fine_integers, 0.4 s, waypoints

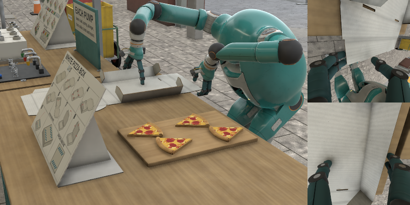R 596 -116 27, 4 -14 -99, 13 -98 14, 126, tips 0 -75 145, 12 74 147, -12 73 147. L 381 104 13, -1 -59 -81, -3 -81 59, 59, tips 0 39 145, 12 -38 147, -12 -38 147. Base. Camera 1320 1635 647, -40 -84 -37, -90 43 0
59595,-11568,2742,29943,1970,411,12610,0,-7515,14522,1152,7402,14698,-1152,7345,14693,38105,10414,1266,25089,-422,-6,5927,0,3851,14517,1151,-3797,14675,-1152,-3776,14701,0,0,0

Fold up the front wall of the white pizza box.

60668,-11069,1686,29498,4445,545,12610,0,-7453,14573,1152,7432,14686,-1152,7382,14679,38239,8762,3852,24683,-1276,-344,5919,0,3900,14487,1151,-3804,14656,-1151,-3828,14711,7,3,3
